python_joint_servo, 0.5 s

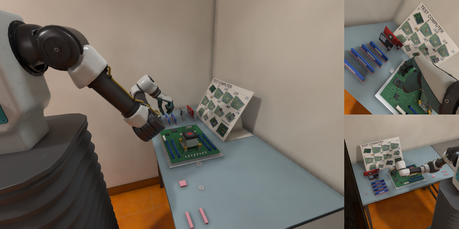R joints 3 34 105 -2 -97 74, 401 -489 137, -1 0 -100, 28 -96 0, 17, tips 15 31 124, 23 62 125, 7 63 125, -10 40 66, -22 40 59. Torso joints 424. Base. Camera -466 -356 510, 90 -18 -41, -22 -97 -6
arm.servo_j([0.058, 0.592, 1.828, -0.033, -1.701, 1.297])
arm.gripper.move(0.017)
arm.move_thumb(0.015, 0.031, 0.124)
arm.move_index(0.023, 0.062, 0.125)
arm.move_middle(0.007, 0.063, 0.125)
arm.move_ring(-0.010, 0.040, 0.066)
arm.move_little(-0.022, 0.040, 0.059)
torso.move(0.424)
base.move(0.000, 0.000, 0.000)

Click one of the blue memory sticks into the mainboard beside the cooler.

arm.servo_j([0.057, 0.595, 1.826, -0.028, -1.697, 1.299])
arm.move_thumb(0.015, 0.030, 0.124)
arm.move_index(0.023, 0.063, 0.125)
arm.move_middle(0.006, 0.063, 0.125)
arm.move_little(-0.021, 0.040, 0.059)
base.move(0.013, 0.002, 0.038)
